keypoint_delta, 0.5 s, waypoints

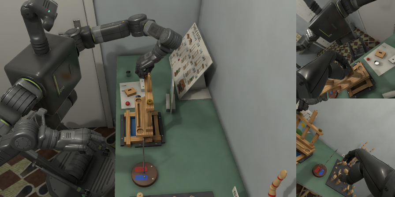R -185 710 474, 42 91 6, 89 -42 14, 46, tips 15 16 124, 24 77 125, 6 77 125, -10 40 66, -21 39 59. L -14 729 888, 1 100 0, 100 -1 5, 0, tips 22 -43 123, 24 -55 125, 7 -57 125, -10 -41 61, -22 -40 55. Base. Camera 1021, 0 71 71, 100 0 0

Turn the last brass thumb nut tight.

R501500499503499502495503500i500500500m500500500r500500500l500500500 L501496498505500501494500500t494506501i500499500m499499500r500500504l501500503 B500500500
